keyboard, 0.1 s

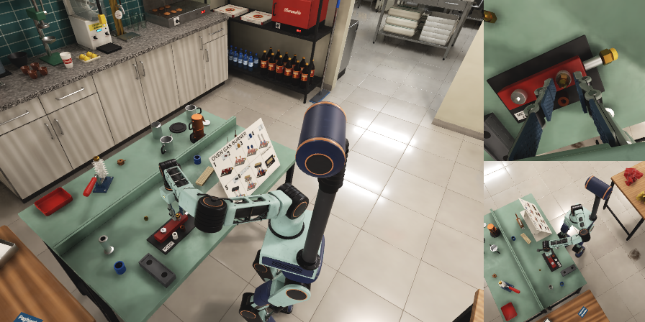R -282 1121 900, -1 100 0, 71 0 70, 33. Base. Camera 1199, 1 66 75, 100 -1 0

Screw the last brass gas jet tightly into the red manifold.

> a2 r10 q3
